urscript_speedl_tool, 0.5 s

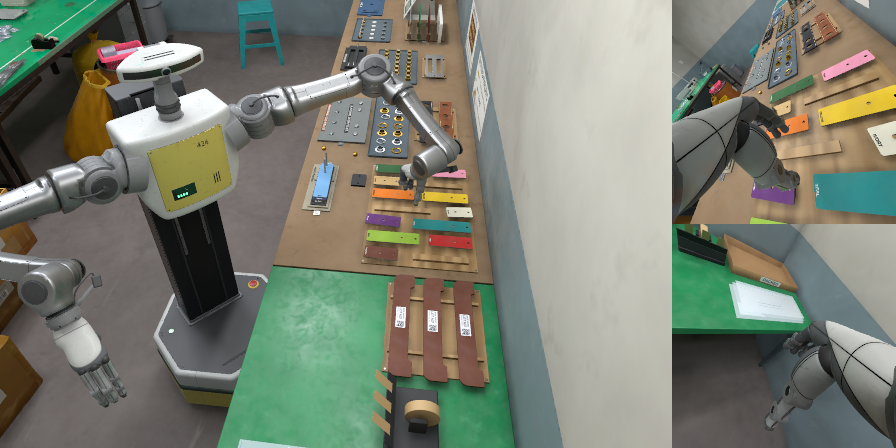R -509 949 559, 0 100 0, 62 0 -78, 104, tips 9 -10 133, 25 112 135, 7 113 135, -11 113 131. L 235 1039 1263, -2 100 0, 26 0 -97, 65, tips 12 -10 134, 26 -91 136, 7 -91 136, -11 -44 71. Base. Camera 1139, -1 68 73, 100 2 0

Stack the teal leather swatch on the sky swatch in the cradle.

speedl(in_tool([0.000, 0.001, 0.000, 0.00, 0.00, 0.00]), a=5) # right
rq_move(0) # right
set_thumb([0.000, 0.000, 0.000]) # right
set_index([0.000, 0.000, 0.000]) # right
set_middle([0.000, 0.000, 0.000]) # right
set_ring([0.000, 0.000, 0.000]) # right
speedl(in_tool([0.143, 0.143, 0.097, 0.00, 0.00, 0.68]), a=5) # left
rq_move(94) # left
set_thumb([0.000, 0.000, 0.000]) # left
set_index([0.000, 0.000, 0.000]) # left
set_middle([0.000, 0.000, 0.000]) # left
set_ring([0.000, 0.000, 0.000]) # left
set_base([0.000, 0.000, 0.000])
